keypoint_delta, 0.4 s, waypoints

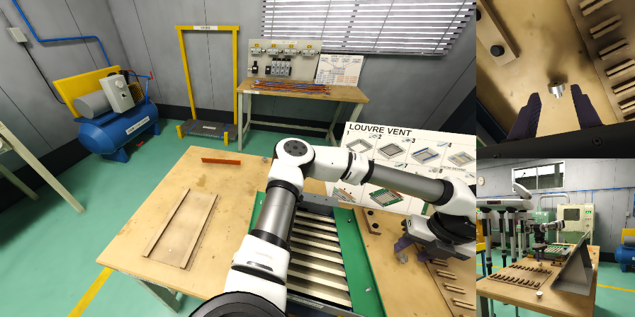R 474 495 203, 2 100 4, 87 0 -49, 41. Base. Head 0 39. Camera 548, 0 63 78, 100 0 0

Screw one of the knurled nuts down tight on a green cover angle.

R537518567444477398444476398 B500500500
